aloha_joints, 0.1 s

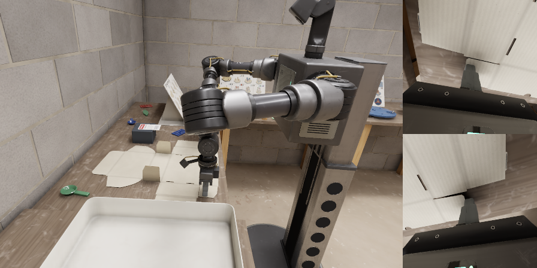R joints 88 25 -114 119 -70 -14 3, 407 -181 23, 0 -2 -100, 0 -100 2, 0. L joints 90 27 -119 120 -65 -14 0, 405 199 15, 0 1 -100, 0 -100 -1, 0. Torso joints 716. Base. Camera 398 924 581, 4 -91 -41, -100 -7 5
[1.565, 0.464, -2.081, 2.091, -1.129, -0.250, 0.005, 0.00, 1.534, 0.428, -1.993, 2.083, -1.217, -0.237, 0.048, 0.00, 0.716, 0.000, 0.000, 0.000]

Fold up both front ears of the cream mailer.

[1.555, 0.469, -2.082, 2.081, -1.116, -0.254, -0.011, 0.00, 1.565, 0.416, -1.966, 2.101, -1.226, -0.200, 0.077, 0.00, 0.715, 0.000, 0.000, 0.000]
